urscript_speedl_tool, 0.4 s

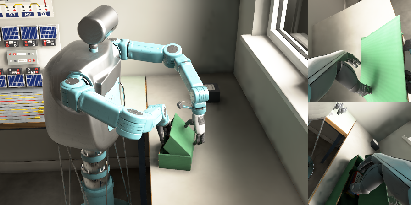R 30 984 1451, 9 100 -2, 29 -1 96, 49, tips 15 15 124, 21 79 125, 4 79 126. L 153 986 1476, -32 80 50, -44 -59 67, 77, tips 15 -1 124, 21 -94 125, 4 -93 125. Base. Camera 1898, -1 48 88, 100 2 0

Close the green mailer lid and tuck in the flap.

speedl(in_tool([0.053, -0.010, 0.038, -0.01, -0.07, -0.04]), a=5) # right
rq_move(123) # right
set_thumb([0.000, 0.000, 0.000]) # right
set_index([0.000, 0.000, 0.000]) # right
set_middle([0.001, 0.000, -0.003]) # right
speedl(in_tool([0.007, 0.010, 0.028, 0.58, 0.03, -0.06]), a=5) # left
rq_move(51) # left
set_thumb([0.000, 0.000, 0.000]) # left
set_index([0.001, 0.002, 0.002]) # left
set_middle([0.000, 0.000, 0.000]) # left
set_base([0.000, 0.000, 0.000])
